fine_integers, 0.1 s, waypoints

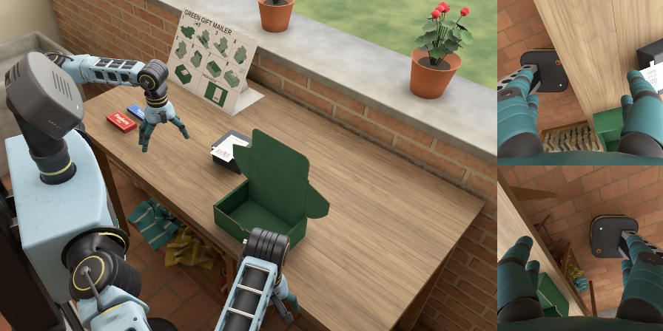R 338 -322 182, -1 -1 -100, -100 0 1, 112, tips 19 -66 131, 19 66 131, -19 66 131, -19 -66 131. L 339 320 181, 0 0 -100, 100 0 0, 112, tips 19 66 131, 19 -66 131, -19 -66 131, -19 66 131. Base. Camera 106 -718 1045, 33 65 -69, 89 -45 0
33823,-32248,18232,22156,-22104,-40,11170,1853,-6622,13080,1857,6584,13137,-1857,6645,13110,-1857,-6592,13118,33902,31985,18059,-22199,-22201,-16,11170,1885,6595,13144,1857,-6606,13086,-1857,-6643,13084,-1857,6643,13086,0,0,0

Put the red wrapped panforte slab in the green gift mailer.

33772,-32184,18158,22158,-22104,-52,11170,1854,-6644,13071,1857,6574,13144,-1857,6541,13122,-1857,-6583,13126,33955,31961,18124,-22189,-22253,-35,11170,1883,6589,13148,1857,-6633,13070,-1857,-6633,13091,-1857,6633,13093,-814,9406,-1345
